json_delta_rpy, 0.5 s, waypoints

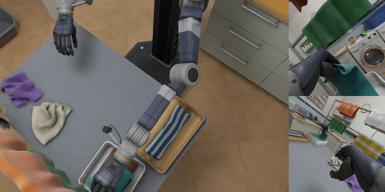R 492 -103 192, 35 37 -86, 74 46 50, 50, tips 15 14 124, 21 79 126, 4 80 126, -12 80 121, -27 82 110. L 849 350 179, 66 2 -75, -75 -2 -67, 0, tips 13 -44 123, 23 -55 127, 4 -63 126, -12 -72 121, -27 -77 109. Base. Camera 766 494 1099, -30 -23 -93, -61 79 0

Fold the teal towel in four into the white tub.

{"right": {"thumb": {"thumb_x": 0.1, "thumb_y": -0.6, "thumb_z": -0.2}, "index": {"index_x": 0.0, "index_y": -0.1, "index_z": 0.0}, "middle": {"middle_x": -0.5, "middle_y": -0.3, "middle_z": 0.0}, "ring": {"ring_x": 0.1, "ring_y": -0.1, "ring_z": -0.2}, "little": {"little_x": 0.0, "little_y": 0.2, "little_z": 0.0}}, "left": {"position": {"x": -12.1, "y": -1.0, "z": -33.4}, "rotation": {"roll": 0.0, "pitch": 3.0, "yaw": 0.7}, "thumb": {"thumb_x": 6.7, "thumb_y": -29.7, "thumb_z": -16.4}, "index": {"index_x": -3.8, "index_y": 24.5, "index_z": -11.0}, "middle": {"middle_x": 0.0, "middle_y": 0.5, "middle_z": -0.2}, "ring": {"ring_x": 0.2, "ring_y": 0.8, "ring_z": 0.6}, "little": {"little_x": 0.1, "little_y": -0.1, "little_z": 0.0}}, "base": {"forward": -0.1, "left": 0.2, "turn_left": 0.0}}
